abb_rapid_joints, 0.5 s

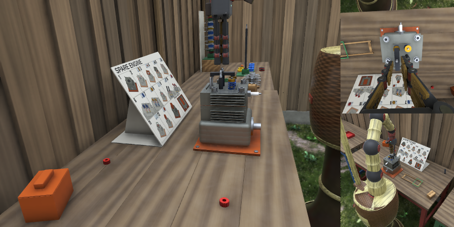R joints -28 9 32 93 0 46 28, 511 252 270, 0 0 -100, 0 100 0, 21. Torso joints 271. Base. Camera 405 1088 381, 31 -89 -33, -95 -31 -7
MoveAbsJ [-27.6,8.7,31.8,93.4,0.0,45.8,27.7], vmax, fine, tool0;
g_MoveTo 21.4;
Set_torso [271.5];
Set_base [0.0,0.0,0.0];

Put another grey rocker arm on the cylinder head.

MoveAbsJ [-27.6,8.3,31.1,93.2,0.0,47.3,27.7], vmax, fine, tool0;
